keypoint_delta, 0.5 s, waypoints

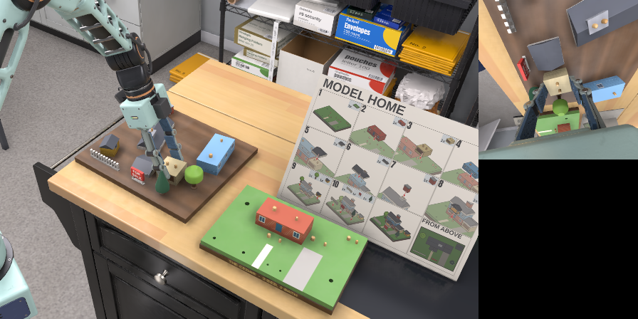R -116 809 893, 31 94 -13, 39 0 92, 53. Base. Camera 865, 4 66 75, 100 -6 0

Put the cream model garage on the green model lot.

R510432493504500509498499491
